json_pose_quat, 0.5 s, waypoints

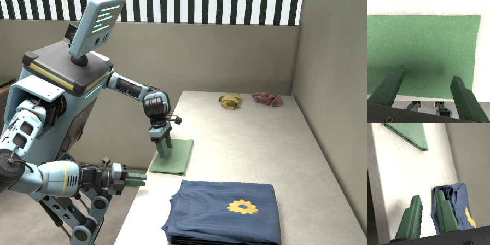R 435 -258 850, 87 42 -27, 30 0 95, 20. L 486 -50 870, 20 3 -98, -25 -97 -8, 66. Base. Camera 710 -1223 1540, -11 90 -41, 99 13 0
{"right": {"position": [0.435, -0.258, 0.850], "rotation": [0.286, 0.466, 0.647, 0.531], "gripper": 0.020}, "left": {"position": [0.486, -0.050, 0.870], "rotation": [0.028, -0.987, 0.129, -0.096], "gripper": 0.066}, "base": [0.000, 0.000, 0.000]}

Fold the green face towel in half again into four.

{"right": {"position": [0.436, -0.269, 0.851], "rotation": [0.276, 0.457, 0.652, 0.538]}, "left": {"position": [0.497, -0.089, 0.853], "rotation": [0.047, -0.997, 0.052, -0.043]}}
